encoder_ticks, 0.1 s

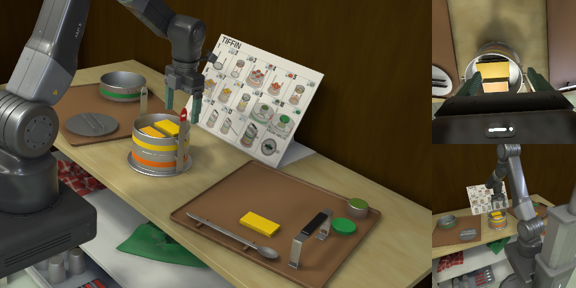R joints -11 36 90 0 54 11, 538 26 915, 0 0 -100, 0 -100 0, 96. Torso joints 434. Base. Camera -431 -1011 1552, 65 60 -46, 71 -69 10
1925,2456,3075,2050,2659,2173,96,434,0,0,2048

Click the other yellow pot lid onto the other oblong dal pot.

1993,2471,3055,2046,2665,2089,96,434,0,0,2048
